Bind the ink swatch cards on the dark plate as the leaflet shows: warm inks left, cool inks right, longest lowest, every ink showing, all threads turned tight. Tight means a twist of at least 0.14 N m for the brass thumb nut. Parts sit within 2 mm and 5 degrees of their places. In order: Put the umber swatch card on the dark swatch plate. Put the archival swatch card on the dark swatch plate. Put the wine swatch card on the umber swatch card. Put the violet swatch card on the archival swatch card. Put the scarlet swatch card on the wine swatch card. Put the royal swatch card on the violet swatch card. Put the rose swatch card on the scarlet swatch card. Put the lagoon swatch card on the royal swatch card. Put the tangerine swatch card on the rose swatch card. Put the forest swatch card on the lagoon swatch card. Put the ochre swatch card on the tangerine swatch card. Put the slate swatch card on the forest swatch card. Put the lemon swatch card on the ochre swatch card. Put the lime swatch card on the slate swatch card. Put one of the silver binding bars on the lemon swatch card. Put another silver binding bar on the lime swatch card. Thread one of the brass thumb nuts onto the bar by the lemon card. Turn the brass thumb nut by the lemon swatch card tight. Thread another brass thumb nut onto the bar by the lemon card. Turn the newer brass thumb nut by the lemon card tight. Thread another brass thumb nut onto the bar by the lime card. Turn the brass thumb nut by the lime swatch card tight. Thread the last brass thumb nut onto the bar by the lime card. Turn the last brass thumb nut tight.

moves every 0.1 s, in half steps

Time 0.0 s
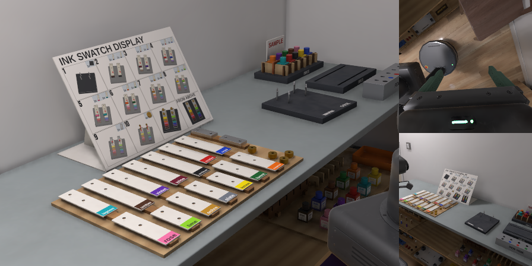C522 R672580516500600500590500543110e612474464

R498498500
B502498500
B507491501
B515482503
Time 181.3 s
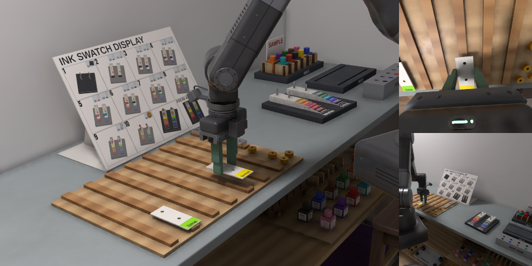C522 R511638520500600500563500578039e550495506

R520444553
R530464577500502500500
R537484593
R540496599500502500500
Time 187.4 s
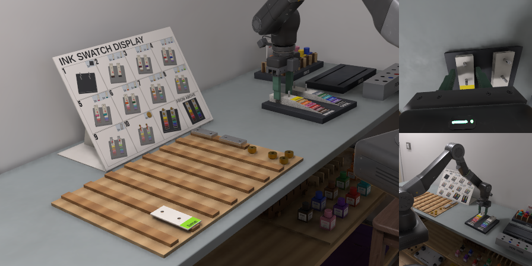C522 R560640648500600500570500572049e577514586

hold
hold
hold
R502488498
R500478498
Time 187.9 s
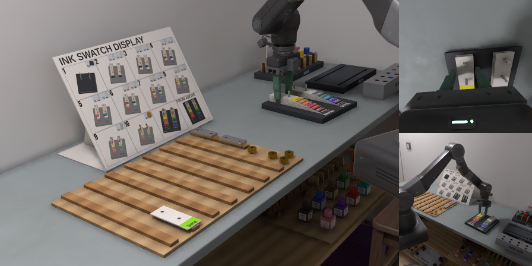C522 R560639648500600500570500572047e577513586

R499460496
R498448491
R491454474
R480472453
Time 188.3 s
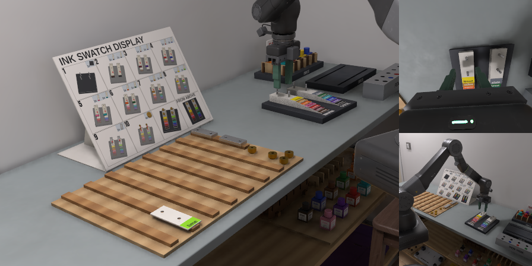C522 R559630646500600500570500572047e579507581

R467486428
R458494411
R454498398498498500500
R455500396
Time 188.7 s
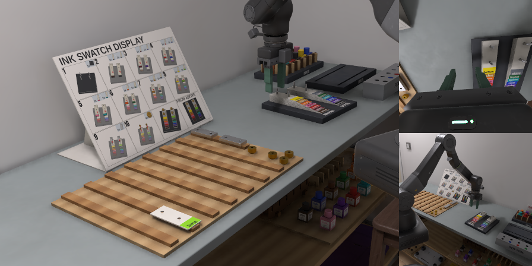C522 R552628631500600500569499572047e574501570

R454500398500498502500
R454498398
R455498396500498500500
R455498396
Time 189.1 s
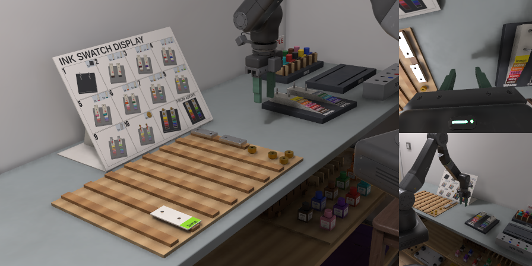C522 R542628609500600500568500573047e568495558

R452498397
R454498398498498502500
R455498396
R455500396500498502500
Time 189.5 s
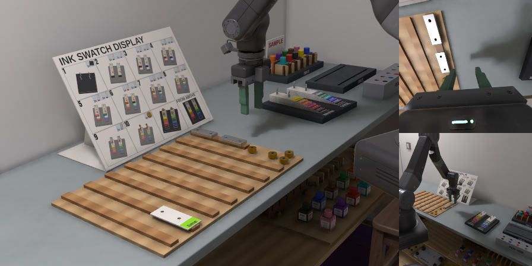C522 R530628584500600500567500574047e563492544

R454500398500498500500
R454498398
R454498398498498502500
R454498398
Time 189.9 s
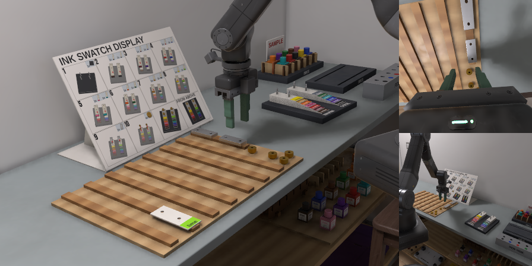C522 R519628561500600500566500575047e558491531

R454498398500498500500
R454498398500498500500
R454498398
R456498398498498502500
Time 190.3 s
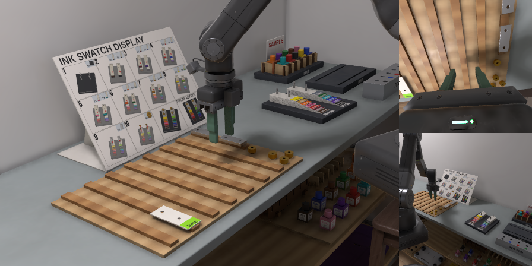C522 R509628539500600501566499575047e554492517

R456498398
R454498398
R454500398500498500500
R454500398
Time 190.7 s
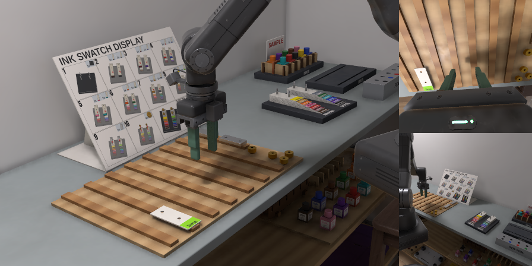C522 R499628517500600501565499576047e551494504

R454498398498498502500
R454498400498498502500
R456500402
R459504407500498500500
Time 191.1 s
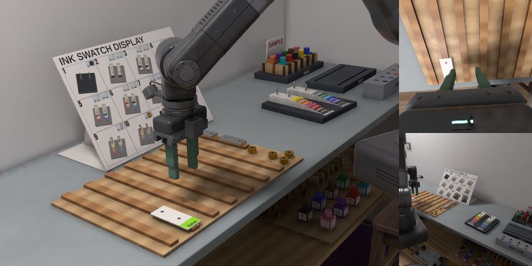C522 R488628495500600500564500577047e548499492

R468518425
R477534449
R489546473
R496548491
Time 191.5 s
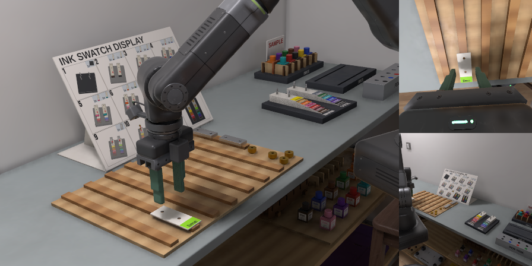C522 R483635483500600501563499577047e543506485

R500536498
R502520500
R502508500
hold
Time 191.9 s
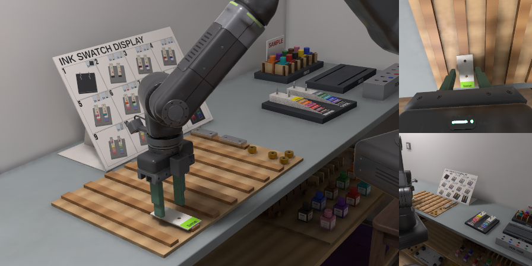C522 R482641482500600500563500577047e540509484

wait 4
R502498502
hold
hold
R502500502
hold
hold
R502502500
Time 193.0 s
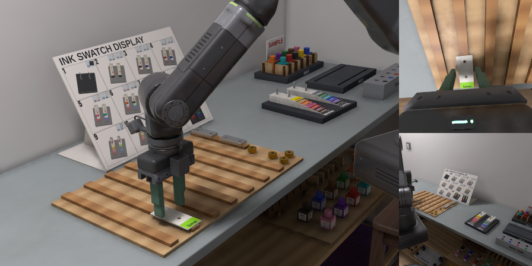C522 R482641483500600500563500577047e540509484

R502506500
R502512500
R502516500
R502514500
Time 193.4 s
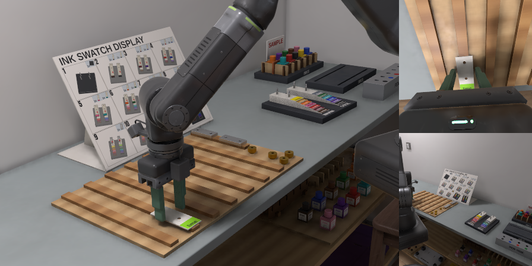C522 R483643483500600500563500577047e539511483

R502508500
hold
hold
R500498502500500500460
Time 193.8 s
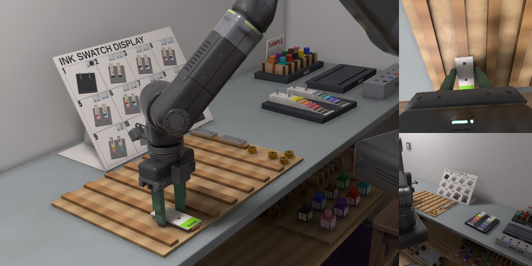C522 R483645483500600500563500577047e539512483

R500498502500500500460
R502500500500500500460
hold
R502498500500500502461
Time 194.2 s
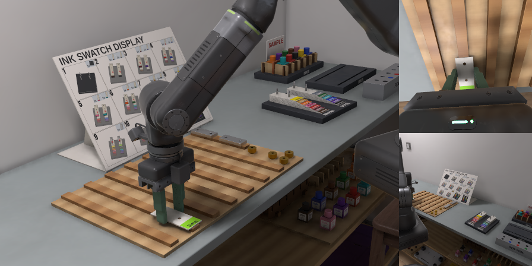C522 R483645483500600500563500577039e538512483

hold
hold
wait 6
R502490500
R502478502
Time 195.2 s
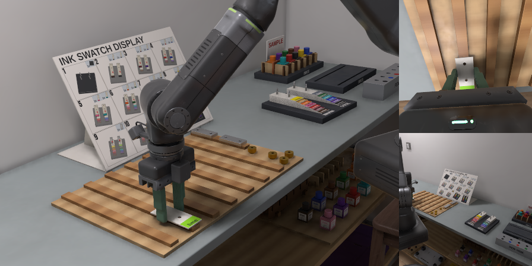C522 R483644483500600500563500577039e539511483

R503456507
R508438514
R518436532
R530446555
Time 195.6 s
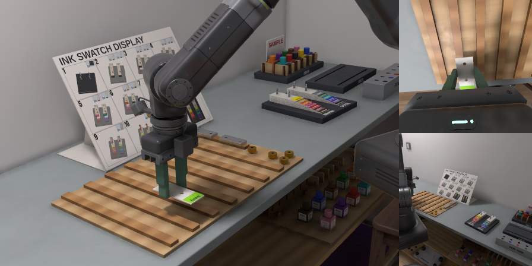C522 R485631488499600500563500578039e545503487

R540466579498500498500
R547484595
R550496601500502498500
R552498602502502500500
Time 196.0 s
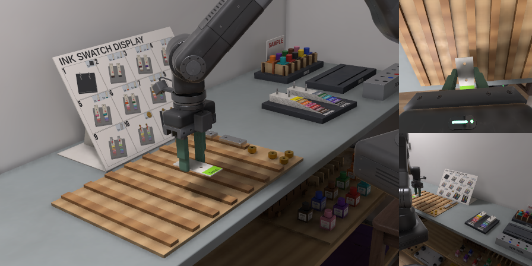C522 R495628508500600499564500577039e550496498

R552500600502502500500
R552500600
R552500602500502500500
R554498602
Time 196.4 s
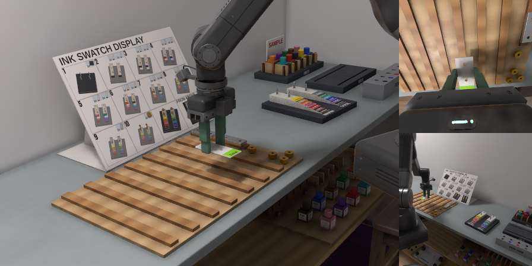C522 R506628529500600499565501576039e553492510

R552498602
R552498600502502498500
R552500600
R552500600502502500500
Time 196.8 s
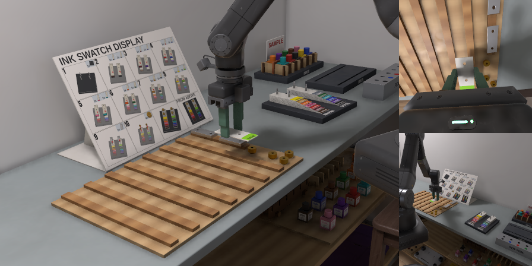C522 R518628551500600499566500576039e557491523

R552498602
R552498602
R552500600500502500500
R552500600
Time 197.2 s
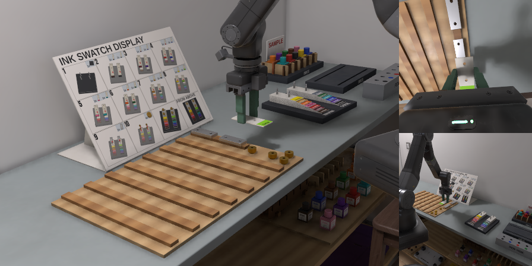C522 R529628573499600499566501575039e562490537

R552498602502502498500
R552498602502502498500
R552500600
R552498600
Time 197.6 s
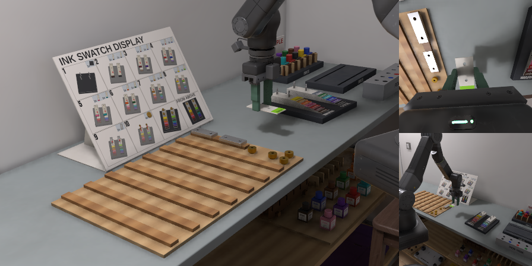C522 R540629595500600499567500574039e567492550

R552498600502502500500
R554498600
R552498600500502500500
R552498600
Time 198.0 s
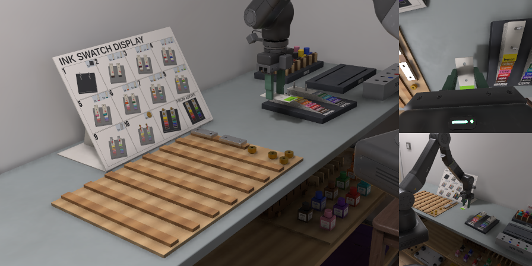C522 R550628614500600499568501573039e573496563

R552500600502502498500
R552500600502502498500
R551500597
R550498599500502500500
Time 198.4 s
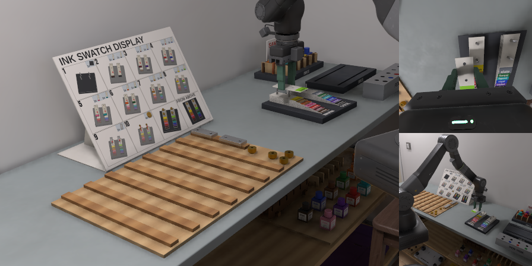C522 R561629636500600499569500573039e579502576

R552498600
R551500597502502500500
R546502588
R540506577
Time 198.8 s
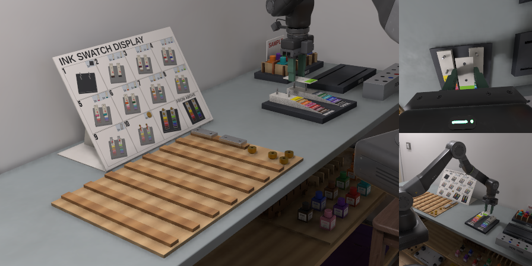C522 R572629657500600500570500572039e586510587

R529514552
R517520530
R506516511
R502510502
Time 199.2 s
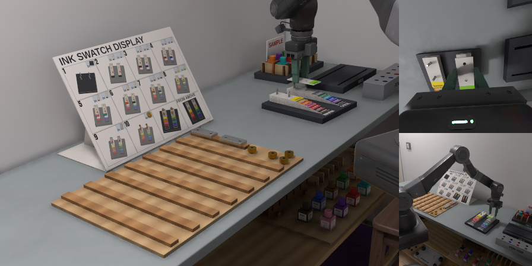C522 R576633665500600500570500572039e588516593

hold
R500500498500502500500
R500498498
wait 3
R499498496
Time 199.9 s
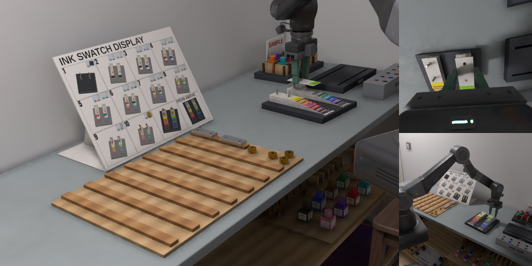C522 R576633665500600500570500571039e587517593

hold
R499498496
hold
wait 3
R500500498
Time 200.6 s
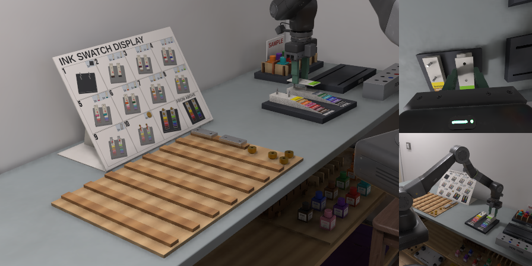C522 R576633665500600500570500571039e587517593

R500508498
R500514498
R498516500
R496514499
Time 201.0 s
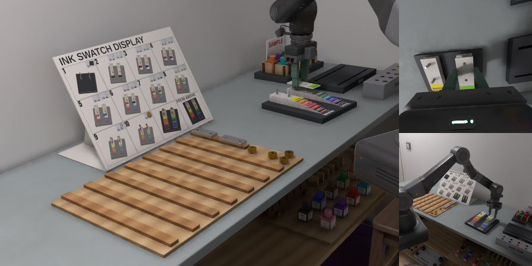C522 R576635665500600500570500571039e587518594

R500508498
R502504498
R504502499
R504502499
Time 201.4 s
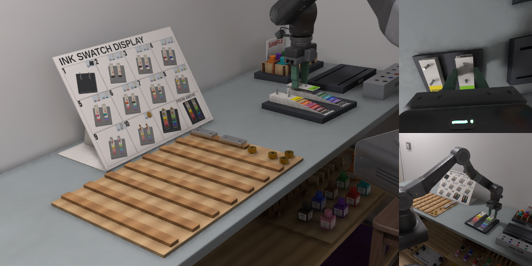C522 R576637665500600500570500571039e587519594

R504504499
R502504498
hold
hold
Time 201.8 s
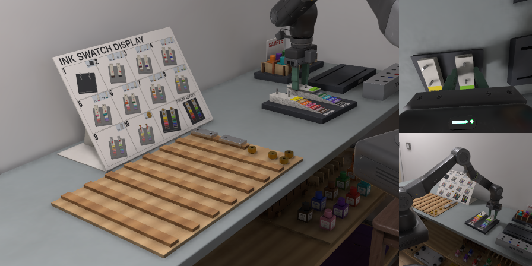C522 R576638665500600500570500571039e587519595

hold
R500500498
R498502498
R498504498
R498504500
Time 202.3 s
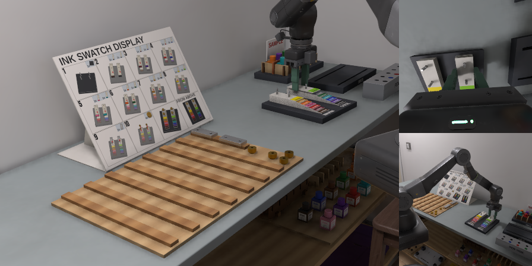C522 R576639665500600500570500571039e587520595

R500502500
R500500498500500500510
R500500498500500500508
hold
hold
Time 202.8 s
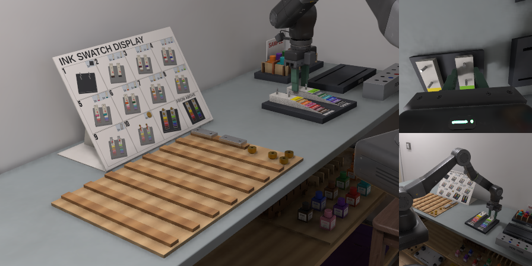C522 R576639665500600500570500571045e586520595

hold
hold
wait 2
R500490498
R500478498
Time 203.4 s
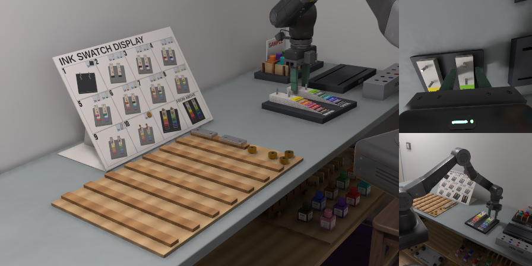C522 R576638665500600500570500571047e586520595

R499460496
R495448493500500500489
R481454480500498500500
R466470463
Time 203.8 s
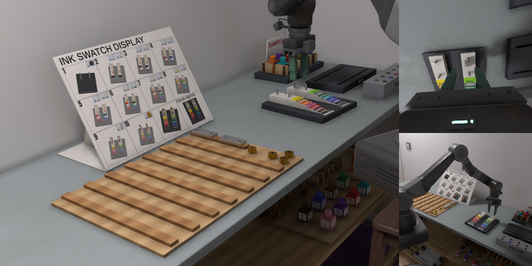C522 R573629662500600500570500572036e587514591

R447486445500498500500
R432494430
R423498422500498500500
R422498420500496500500
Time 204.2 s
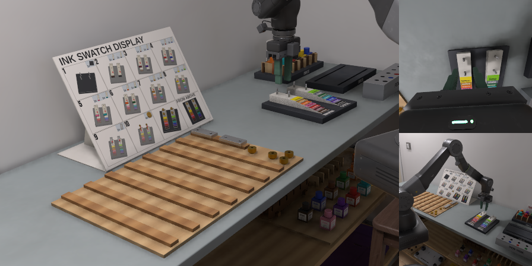C522 R558628647500600500569500573036e580508582

R422498420
R422500418500498500500
R422498418500498500500
R422498420500496502500
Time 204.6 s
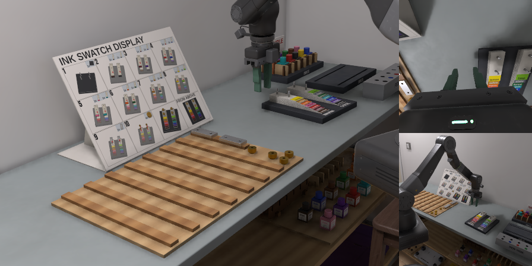C522 R543628632501600500567499574036e570504572

R424498420
R424498420500498500500
R422498420500496500500
R422500420
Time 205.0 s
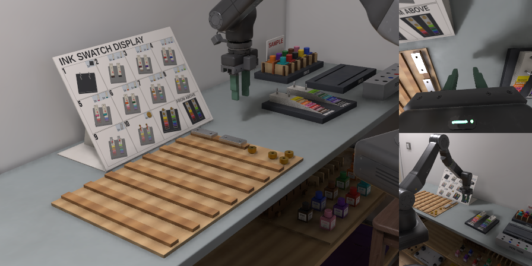C522 R526628615501600501566499575036e562503561

R424500420
R424498420500498502500
R427500423500496502500
R432504428
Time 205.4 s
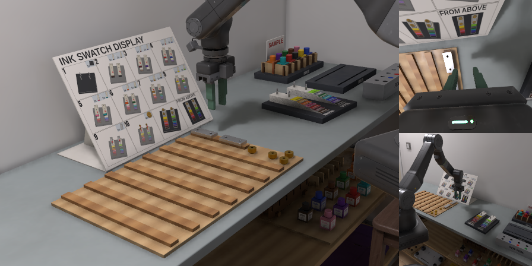C522 R507629596500600501564499577036e553503551

R446518443498498500500
R461534460
R480546478
R494546491
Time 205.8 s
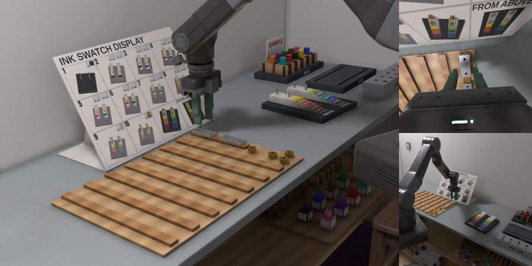C522 R499637589501600500563500577036e546508547

R502534498
R502520500
hold
R502500498
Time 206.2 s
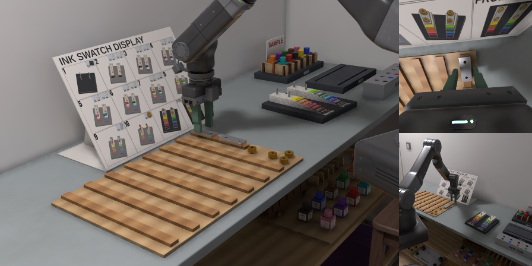C522 R499641589501600500563500577036e544512548

hold
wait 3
R504498501
hold
R504498501
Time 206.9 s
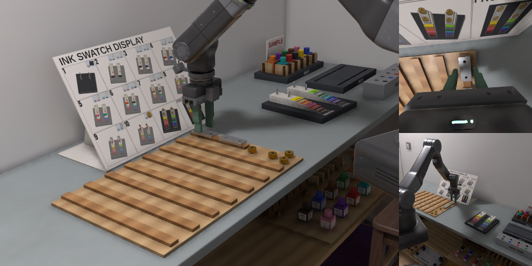C522 R499641589500600500563500577036e544512548

hold
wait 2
R502500500
R502504500
R502510498
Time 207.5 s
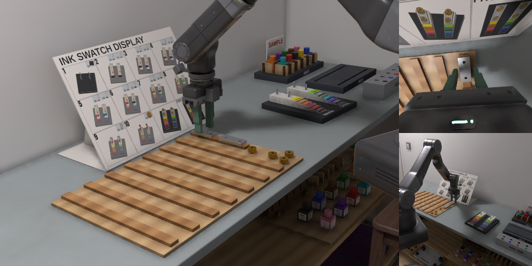C522 R499642589500600500563500577036e544512549

R502512498
R502510498
R502506500
hold
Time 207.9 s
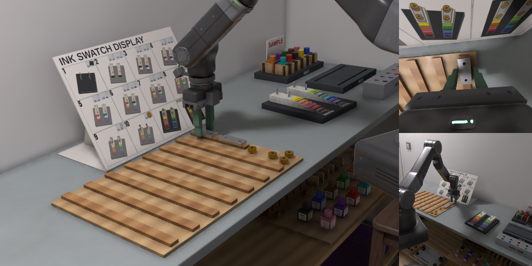C522 R499644589500600500563500577036e543513549

hold
R502498498500500502464
hold
hold
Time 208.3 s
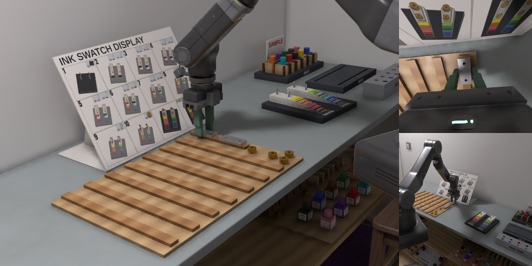C522 R499644589500600500563501577027e543513549

hold
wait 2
R502490500
R502480500
R506460503
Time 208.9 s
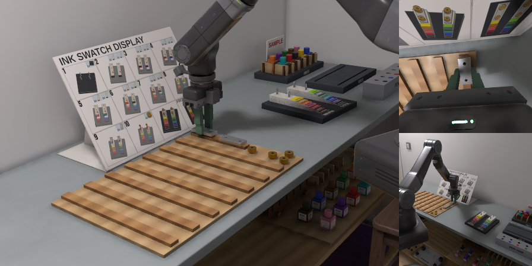C522 R499643589500600500563501577027e544512549

R511444506
R524438521
R540444536
R557464554500502498500
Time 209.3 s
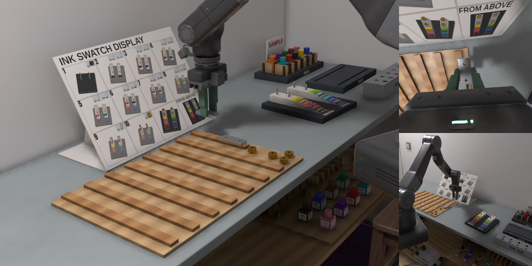C522 R504630594499600500563501577027e551505549

R569482566500504498500
R574494571500504500500
R576496574502504500500
R576498574
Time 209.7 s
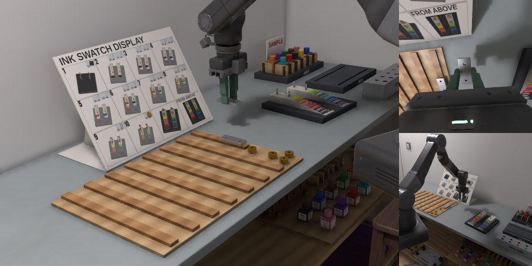C522 R519628609500600500566500575027e559502558

R578498572500504500500
R578498572500504500500
R576498574
R576498574500504500500
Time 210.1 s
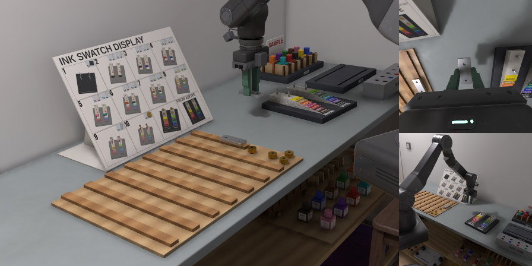C522 R536628624500600500567500574027e567503568

R576498574
R576498572502504498500
R572500569502504498500
R566504561
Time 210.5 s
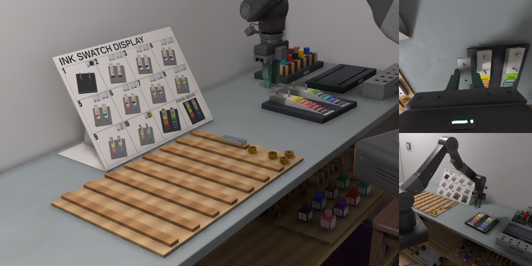C522 R552628640500600500569500572027e575506577

R553506551500502500500
R536512533
R519516518
R507512507
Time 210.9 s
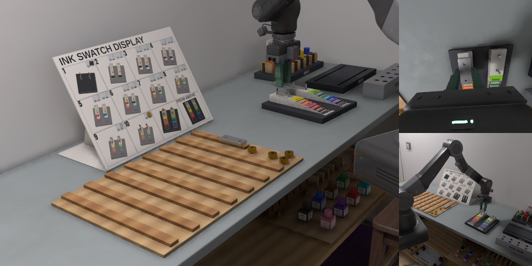C522 R560631648500600499570500571027e579509583

R502506500
hold
hold
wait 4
R498498498
